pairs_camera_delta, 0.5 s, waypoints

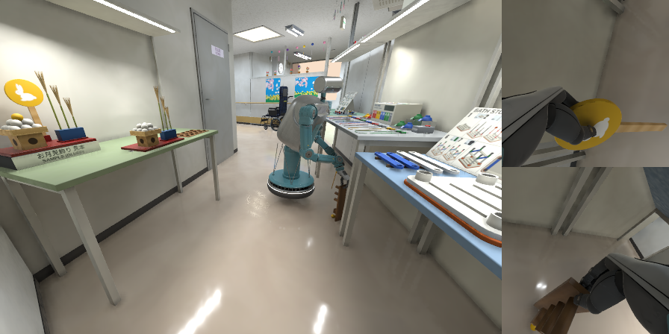R 764 160 1490, 2 91 42, 40 38 -83, 6, tips 14 32 124, 21 53 125, 5 54 125. L 889 0 1852, 20 66 73, -90 -17 40, 3, tips 14 -35 124, 19 -53 126, 4 -54 125. Base. Camera 1036, -1 -93 -37

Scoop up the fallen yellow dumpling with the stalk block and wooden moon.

R: position x=-2 y=-3 z=+3 rotation rx=+0.1 ry=+0.0 rz=+0.1 grip=-6 thumb thumb_x=+6 thumb_y=+30 thumb_z=-13 index index_x=-2 index_y=-24 index_z=-13 middle middle_x=+0 middle_y=-8 middle_z=-4 | L: position x=+0 y=+0 z=+0 grip=-3 thumb thumb_x=+1 thumb_y=-24 thumb_z=-10 index index_x=+0 index_y=+16 index_z=-7 middle middle_x=+0 middle_y=+8 middle_z=-4 | base forward=+0 left=+0 turn_left=+0.0
